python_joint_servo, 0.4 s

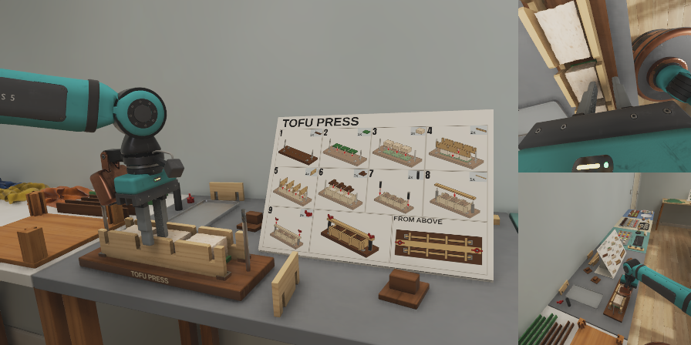R joints 23 -10 113 0 77 -125, 508 -188 934, 0 0 -100, -98 -21 0, 28. Base. Camera 126 -773 1185, 75 63 -22, 63 -77 -7
arm.servo_j([0.397, -0.181, 1.969, -0.001, 1.350, -2.182])
arm.gripper.move(0.028)
base.move(0.000, 0.000, 0.000)

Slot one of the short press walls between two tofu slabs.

arm.servo_j([0.453, -0.148, 1.862, -0.001, 1.426, -2.033])
